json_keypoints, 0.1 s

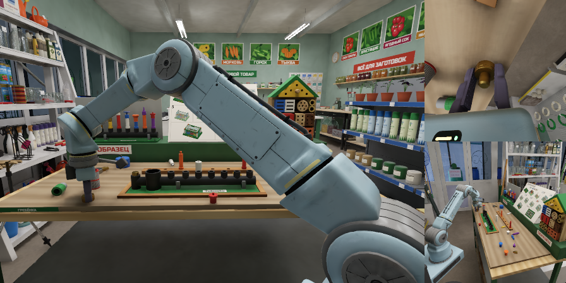R 675 139 32, -1 0 -100, -96 27 1, 29. Base. Camera 42 324 288, 67 -72 -18, -73 -69 0
{"arm": {"points": [675.4, 139.3, 152.0, 698.0, 132.2, 31.8, 651.0, 145.3, 32.1]}, "base": [0.0, 0.0, 0.000]}

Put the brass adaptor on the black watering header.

{"arm": {"points": [673.8, 135.4, 162.0, 691.3, 130.2, 41.9, 654.4, 139.4, 42.1]}, "base": [-0.1, 0.0, 0.000]}
